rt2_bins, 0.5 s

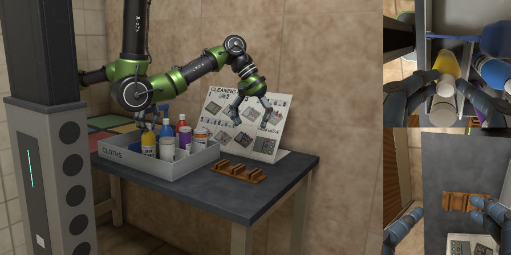R 340 -413 232, 0 0 -100, -17 99 0, 66, tips 0 -42 145, 12 41 146, -12 41 146. L 266 -19 164, 0 0 -100, 100 -1 0, 21, tips 0 20 145, 12 -19 146, -12 -18 146. Base. Camera -562 -895 489, 75 60 -26, 63 -78 0

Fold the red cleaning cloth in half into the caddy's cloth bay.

0 128 128 128 128 128 128 120 128 128 128 128 128 128 128 128 128 128 128 128 128 128 128 165 128 136 128 128 120 128 128 119 128 128 128 128
